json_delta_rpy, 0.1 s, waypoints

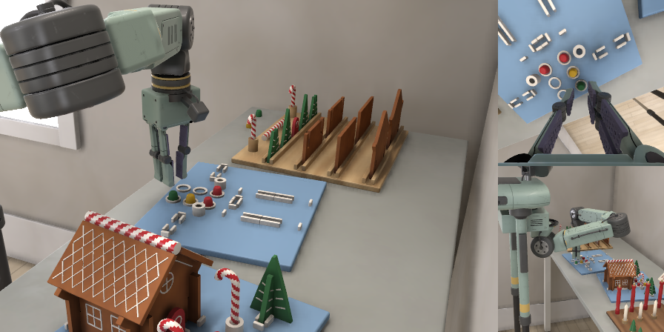R 465 231 70, 0 0 -100, -42 -91 0, 24. Base. Camera 910 -547 474, -33 85 -40, 93 38 3

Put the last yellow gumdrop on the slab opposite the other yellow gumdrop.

{"arm": {"position": {"x": 0.0, "y": 0.1, "z": -0.1}}, "base": {"forward": -1.1, "left": 3.4, "turn_left": 0.0}}
